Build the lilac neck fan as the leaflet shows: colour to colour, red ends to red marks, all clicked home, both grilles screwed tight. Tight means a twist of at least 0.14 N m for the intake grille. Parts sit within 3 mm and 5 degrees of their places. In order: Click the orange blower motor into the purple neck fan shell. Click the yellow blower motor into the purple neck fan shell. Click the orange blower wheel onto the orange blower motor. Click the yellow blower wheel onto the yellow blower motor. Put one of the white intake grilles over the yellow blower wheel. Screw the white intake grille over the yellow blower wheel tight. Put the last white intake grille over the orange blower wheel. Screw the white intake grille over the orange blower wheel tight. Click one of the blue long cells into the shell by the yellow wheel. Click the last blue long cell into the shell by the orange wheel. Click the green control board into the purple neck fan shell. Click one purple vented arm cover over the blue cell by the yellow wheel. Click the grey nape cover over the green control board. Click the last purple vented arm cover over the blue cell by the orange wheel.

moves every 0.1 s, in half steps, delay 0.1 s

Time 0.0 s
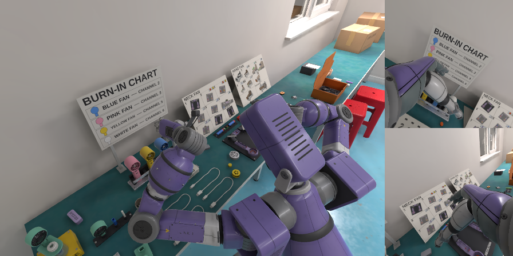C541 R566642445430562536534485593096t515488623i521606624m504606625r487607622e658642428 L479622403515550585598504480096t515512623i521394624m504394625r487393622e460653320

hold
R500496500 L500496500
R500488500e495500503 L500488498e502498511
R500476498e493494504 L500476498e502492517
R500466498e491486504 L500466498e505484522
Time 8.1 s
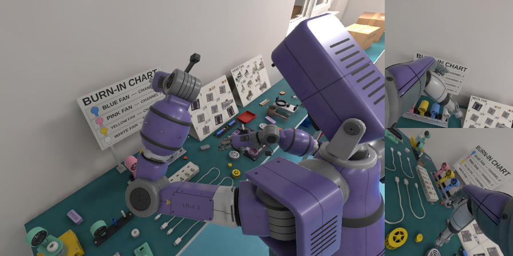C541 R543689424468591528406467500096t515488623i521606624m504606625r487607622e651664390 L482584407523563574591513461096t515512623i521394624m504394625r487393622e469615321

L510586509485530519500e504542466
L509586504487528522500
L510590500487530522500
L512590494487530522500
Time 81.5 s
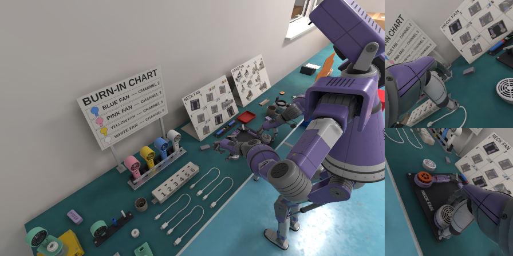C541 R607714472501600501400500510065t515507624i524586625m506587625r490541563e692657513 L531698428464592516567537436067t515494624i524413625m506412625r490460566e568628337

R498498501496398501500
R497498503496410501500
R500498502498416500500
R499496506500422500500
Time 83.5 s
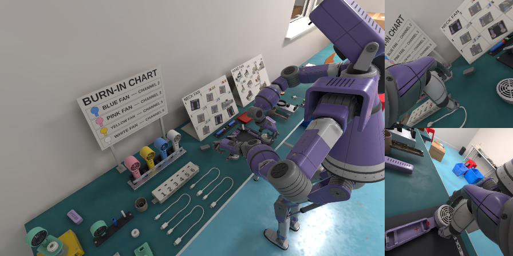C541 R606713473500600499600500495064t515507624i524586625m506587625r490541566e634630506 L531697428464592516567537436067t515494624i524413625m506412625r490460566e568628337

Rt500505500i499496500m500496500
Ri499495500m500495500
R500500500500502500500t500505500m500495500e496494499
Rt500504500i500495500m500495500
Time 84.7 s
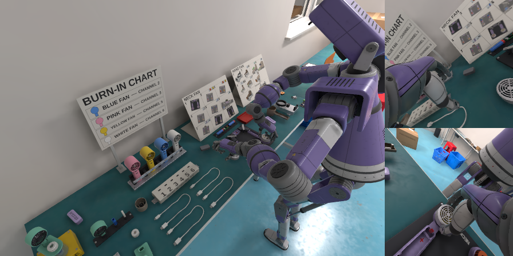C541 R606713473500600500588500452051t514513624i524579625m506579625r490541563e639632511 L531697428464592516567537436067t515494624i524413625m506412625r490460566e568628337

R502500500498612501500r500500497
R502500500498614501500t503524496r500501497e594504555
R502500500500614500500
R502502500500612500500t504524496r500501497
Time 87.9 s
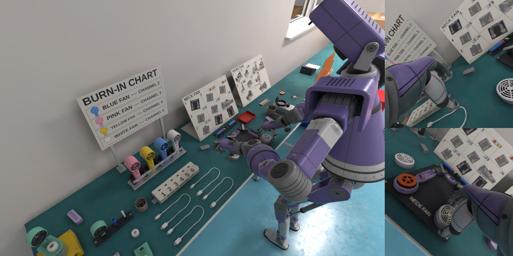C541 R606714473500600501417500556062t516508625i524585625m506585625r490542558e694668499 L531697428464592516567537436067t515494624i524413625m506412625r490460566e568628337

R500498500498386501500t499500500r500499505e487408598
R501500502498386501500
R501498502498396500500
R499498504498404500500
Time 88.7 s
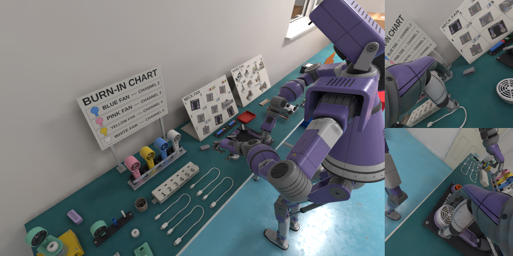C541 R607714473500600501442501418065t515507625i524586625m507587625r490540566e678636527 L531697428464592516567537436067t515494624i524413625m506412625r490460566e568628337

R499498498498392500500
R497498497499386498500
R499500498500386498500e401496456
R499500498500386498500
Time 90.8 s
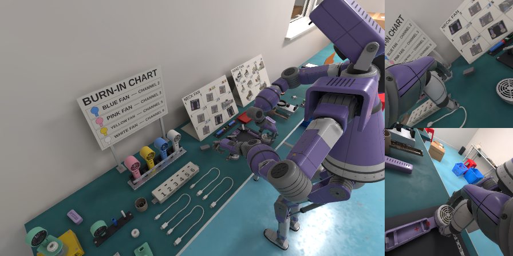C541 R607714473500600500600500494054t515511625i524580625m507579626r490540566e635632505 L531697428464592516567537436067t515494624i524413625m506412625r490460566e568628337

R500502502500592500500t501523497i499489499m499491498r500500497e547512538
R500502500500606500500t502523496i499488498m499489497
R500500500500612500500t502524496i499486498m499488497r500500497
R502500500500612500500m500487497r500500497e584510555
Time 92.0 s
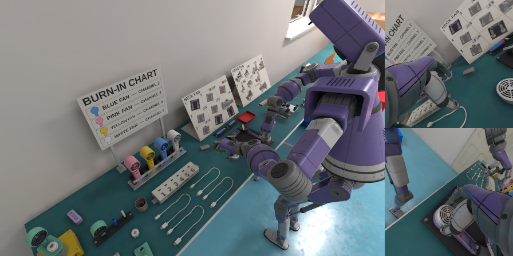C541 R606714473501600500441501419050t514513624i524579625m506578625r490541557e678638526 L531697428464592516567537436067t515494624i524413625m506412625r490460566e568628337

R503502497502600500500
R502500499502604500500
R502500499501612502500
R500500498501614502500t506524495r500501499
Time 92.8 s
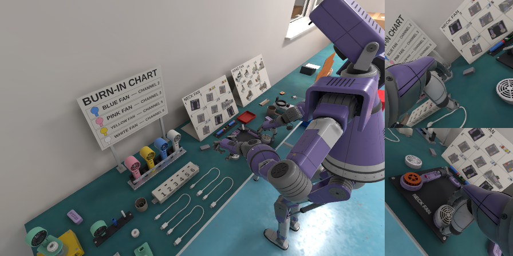C541 R606714473500600499415501553050t514513624i524579625m506578625r490543555e696671494 L531697428464592516567537435067t515494624i524413625m506412625r490460566e568628337

R501500496502574499500
R501498496502540499500
R502498499502514499500t513524497
Rt516524497m498486497
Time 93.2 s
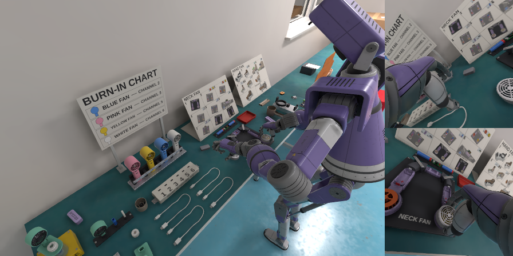C541 R606714473499600499452500588049t507514623i525578625m508580625r490543555e689678478 L531698428464592516567537436067t515494624i524413625m506412625r490460566e568628337

hold
Rt510513499i498494499m499492498 L515504508500502498500
Rt500501500i500499500m500499500 L545512527501506494500
R500500498t499499500i500501500m500501500 L571518546502508492500
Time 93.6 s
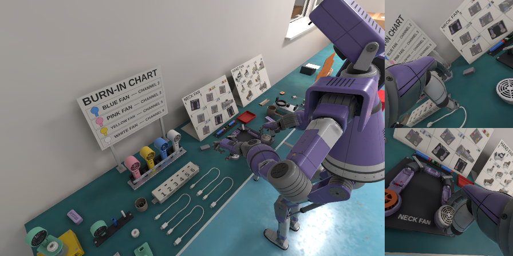C541 R606714473499600500452500588050t508514624i526578625m507580625r490543555e689678478 L532698429464592516567537435067t515494624i524413625m506412625r490460566e568629337

Rt500498500i500501500m500501500 L580522552502510492500
R500490498500504500500t501498500i500502500m500502500 L579524549502510492500
R502468500t501497500i500502500m500502500 L575532546502510490500
R500448500t503493500i499507500m500507500r500499503e484498507 L559530536502508492500e517544523
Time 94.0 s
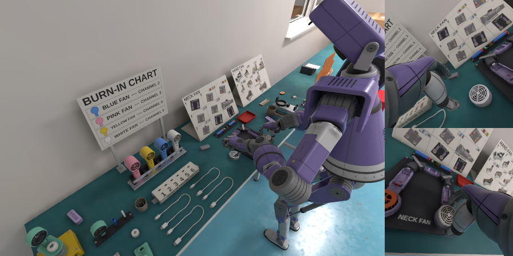C541 R606714473500600500453500589054t506512624i526580625m508582626r490543555e688678477 L545701437470593519565535432067t515494624i524413625m506412625r490460566e573641340

R500442500t505495500i498506500m499505500r500499505e481496510 L532518520e505520514
R503446507503496507500t506497500i498504500m499502499r500499506e498496516 L509504506500502498500e499504504
R510454521508492518500m499499500r500499505e532492530
R518464537512488527500t503501501r500499505
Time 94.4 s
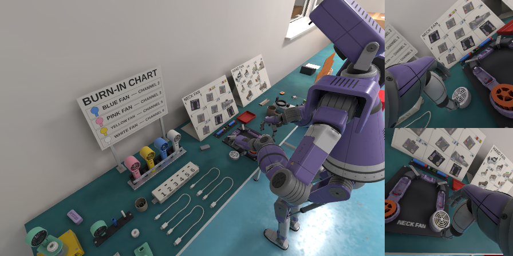C541 R607703473498600500454499589065t511507624i524587625m507587625r490542560e686677479 L556706443475594521563532429067t515494624i524413625m506412625r490460566e576647343

R524474549515484532500r500498504
R527484562515482530500r500499503
R530490573519480525500t501500500
R533494586522478522500e597428578
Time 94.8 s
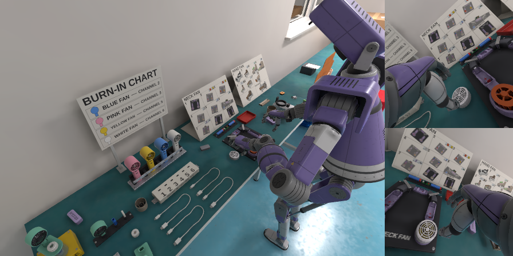C541 R610697483477597509447480582064t514507625i524587625m506586626r490540565e702672489 L556706443475595521563532429067t515494624i524413625m506412625r490460566e576647343

R537498595525476518500e594414580
R538502601524476510500e580408570
R538502601521478497500e560410561
R533498596520480486500
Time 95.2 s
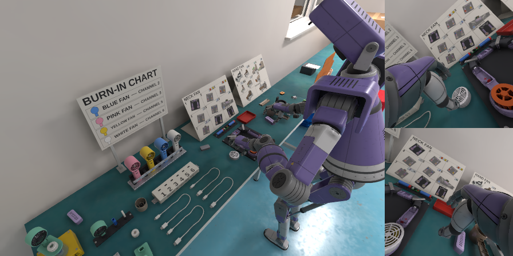C541 R617696502464591520438461568064t515507625i524587625m506586626r490540566e720656504 L556706443475595521563532429067t515494624i524413625m506412625r490460566e576647343

R524500580515484481500
R516500555510488484500
R509500525506494491500
hold
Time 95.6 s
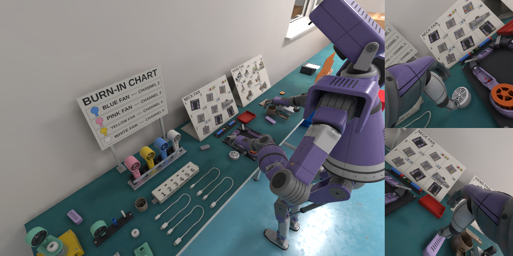C541 R623696519471592526426461555064t515507625i524587625m506586626r490540566e726642513 L556706443475595521563532429067t515494624i524413625m506412625r490460566e576647343

R500500500
hold
L498506501497500495500
L493518504489500487500
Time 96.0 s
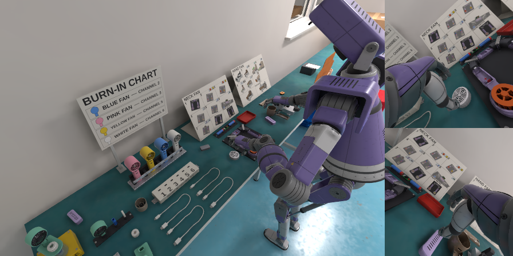C541 R623696520472592527425462554064t515507625i524587625m506586626r490540566e726642513 L556706443475595521563532429067t515494624i524413625m506412625r490460566e576647343

L488528507482500479500
L488532509481500475500
L488532509479500475500
L490534508479500477500
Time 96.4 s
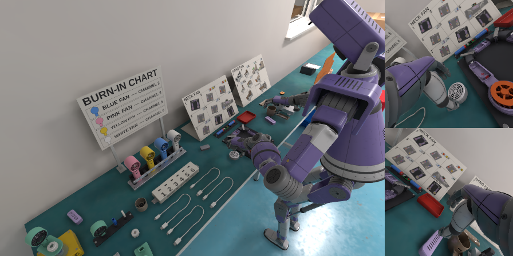C541 R623696520472592527425462554064t515507625i524587625m506586626r490540566e726642513 L554712444489599509566514427067t515494624i524413625m506412625r490460566e572647347

L494532507484500480500
L497534503
L498528501
hold
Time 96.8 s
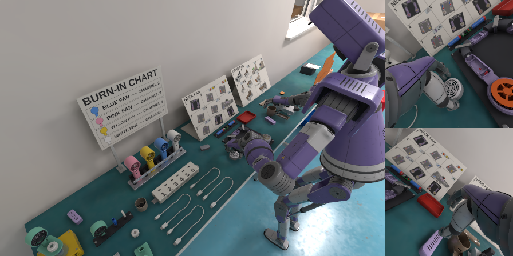C541 R623696520472592527425462554064t515507625i524587625m506586626r490540566e726642513 L553719445500600500567500426067t515494624i524413625m506412625r490460566e569649354

L500502500
hold
hold
Lt500495500i500506500m500505500
hold
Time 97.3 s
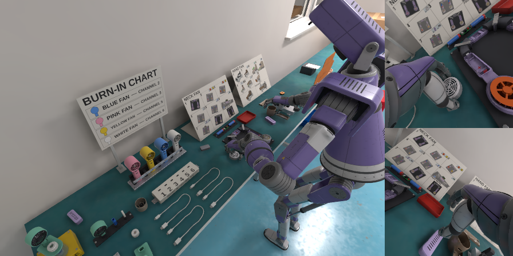C541 R623696520472592527425462554064t515507625i524587625m506586626r490540566e726642513 L553720445500600500567500426067t515494624i524413625m506412625r490460566e570650354

Lt500495500i500506500m500505500
Lt500495500i500506500m500505500
Li500505500m500505500
Lt500501500i499500500m500505500
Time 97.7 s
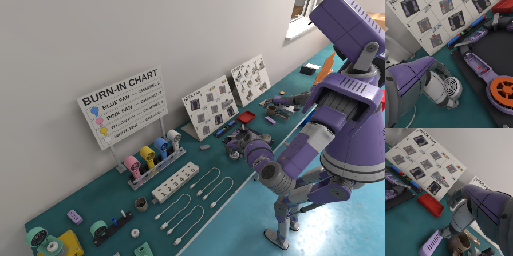C541 R623696520472592527425462554064t515507625i524587625m506586626r490540566e726642513 L553720445500600500567500426054t515489624i524420625m506419626r490460566e570650354

Lt500497500i499501500m500501499
Lt501487499i499505500m500504499r500500498
Lt501478497i499510499m500508498r500500497
Lt502475496i499512498m500511497
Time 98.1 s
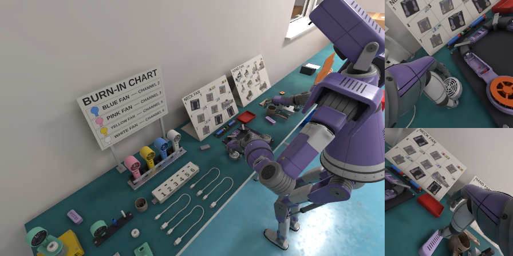C541 R623696520472592527425462554064t515507625i524587625m506586626r490540566e726642513 L553720445500600500567500426052t515488624i523421625m506420625r490460565e570650354

L500490500t502477496r500500497
L500466500t502476496i499514498m500513497r500500497
L514444503500494500500
L548434507500486500500r500500497
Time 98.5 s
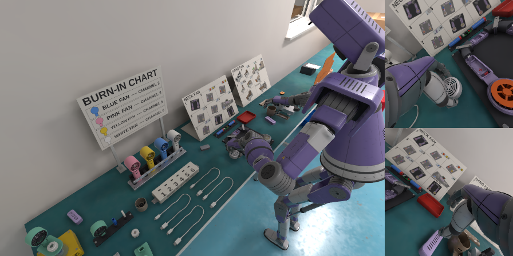C541 R623696520472592527425462554064t515507625i524587625m506586626r490540566e726642513 L553717445500600500567500426051t515487624i524421625m506421625r490460562e569649353

L582446511498478500500e519532517
L604468514498474500500e540560532
L605494516500474500500i499512499m499511498r500499497e554572539
L597510515500476500500
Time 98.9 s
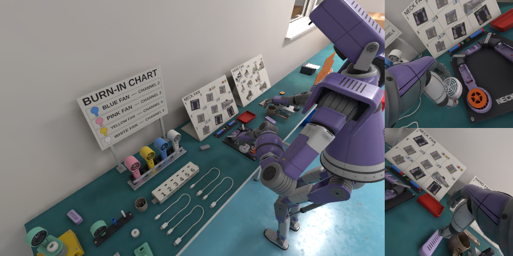C541 R623696520472592527425462554064t515507625i524587625m506586626r490540566e726642513 L570706447500600500578500437051t515487624i524422625m507421625r490460559e572654356

L568514510500482500500
L534510504i499512498r500499499
hold
hold
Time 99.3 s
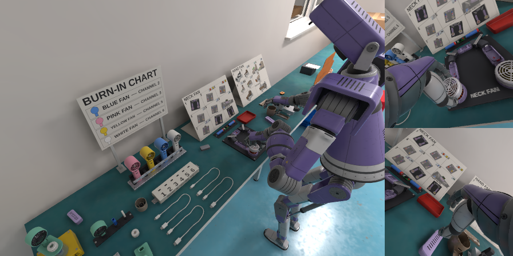C541 R623696520472592527425462554064t515507625i524587625m506586626r490540566e726642513 L581708448500600500584500446051t515487624i524422626m506421625r490458556e582665361

L500500500
L500508500
L500522500
L500530500
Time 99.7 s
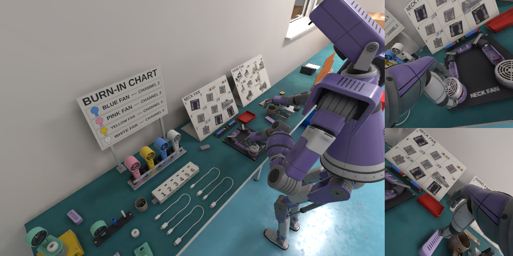C541 R623696520472592527425462554064t515507625i524587625m506586626r490540566e726642513 L581709448500600500584500446051t515487624i524422626m506421625r490458556e582665361

L500524500
L500514500
hold
L500504500
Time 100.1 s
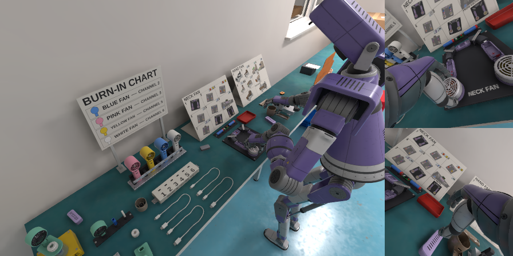C541 R623696520472592527425462554064t515507625i524587625m506586626r490540566e726642513 L581713449500600500584500446050t515487624i524422625m506422625r490458556e583665361

hold
R500500500
L500504500498514500500
L500504500498544500500
L500504500500574500500e432434466
L500504500500596500500
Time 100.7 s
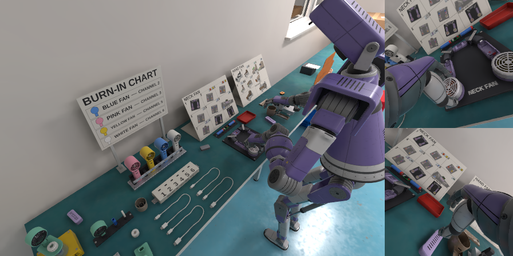C541 R623696520472592527425462554064t515507625i524587625m506586626r490540566e726642513 L581713449500600500576500435050t515487624i524422625m506422625r490458556e580662359

L500504500500606498500
L500504498499608498500
L500504498500604498500
L499504498500596498500
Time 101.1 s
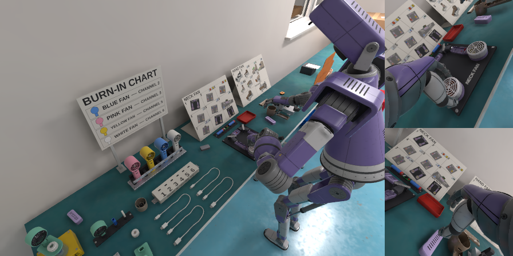C541 R623696519472592527425462554064t515507625i524587625m506586626r490540566e726642513 L582713449499600499516499401050t515487624i524422625m506422625r490458556e565646355

L499504498500588498500
L498504500500584498500e453456553
L498504500499582498500
L496504499498586500500
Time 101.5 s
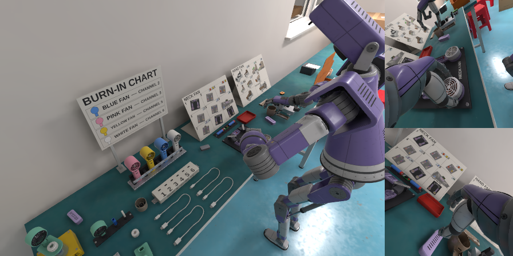C541 R623696520472592527425462554064t515507625i524587625m506586626r490540566e726642513 L582713448499600500461500408050t515487624i524422625m506422625r490458556e554634362

L498504500500596500500
L498504500500606498500i498513498m501510498r500499499
L498502501500612498500
L498502501498612500500
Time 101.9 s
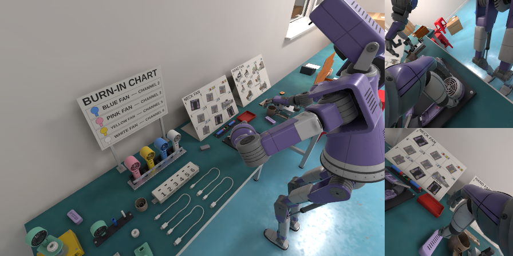C541 R623696520472592527425462554064t515507625i524587625m506586626r490540566e726642513 L582713448500600500410500457051t516487624i524422625m506421625r490458556e550634375

L500502502500610502500e499508602
L500502502500604500500
L498502501500598500500
L498502501498578500500
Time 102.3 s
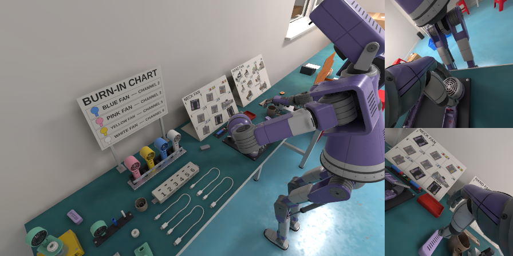C541 R623696520472592527425462554064t515507625i524587625m506586626r490540566e726642513 L582713448500600501403500522051t516487624i524422625m507421625r490457555e550636394

L500502502498548501500t499476496m500511498
hold
hold
Lt500478496i498512498m500510498
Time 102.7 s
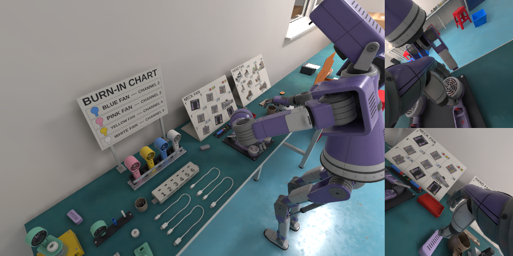C541 R623696520472592527425462554064t515507625i524587625m506586626r490540566e726642513 L581713448500600499422500563051t516487624i524421625m507421625r490457555e551637402

Lt500490499i499505499m500505499
Lt501500500i500499500m500500501
L500502502502494500500t501501500i500499500m500499500
L500502502502464500500t500502500i500499500m500499500e494496474
L500502500500432500500t500502500i500499500m500498499
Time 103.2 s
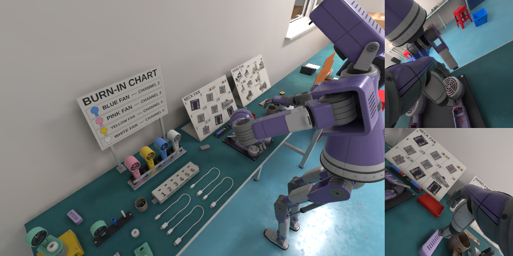C541 R623696520472592527425462554064t515507625i524587625m506586626r490540566e726642513 L581714448500600500421500562054t516488624i524419625m507419626r490457555e551637402

L500500500500404500500t500504500i500497500m500497500
L500500500500390500500t500505500i499494500m500494500r500502505
L498500500502386500500t500503500m500496500r500503506e499488399
L499500498502384499500t499501500i500497500r500503507
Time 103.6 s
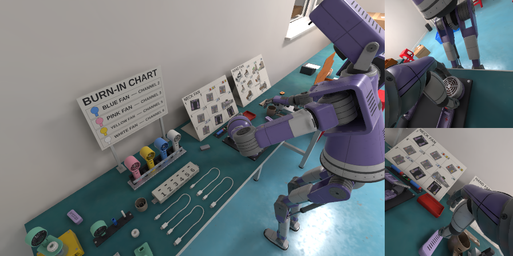C541 R623696520472592527425462554064t515507625i524587625m506586626r490540566e726642513 L581714449499600499400499507061t516492624i524416625m507416626r490457556e550637388

L500498498502390499500r500501506
L500500498500394500500i500501500
L502498500502402500500r500500503
L504498501502408499500e532518432
